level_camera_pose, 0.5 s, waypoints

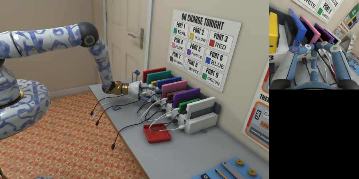R 135 489 882, 99 3 -11, -11 0 -99, 9, tips 0 -8 144, 14 9 147, -12 6 147. Base. Camera 1367, 2 47 88, 100 -4 0
R534622470599503489489500401009t500500500i500500500m500500500 B500500500

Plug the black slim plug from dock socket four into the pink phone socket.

R532622471599503489489500401012t500499500i501501500m499501500
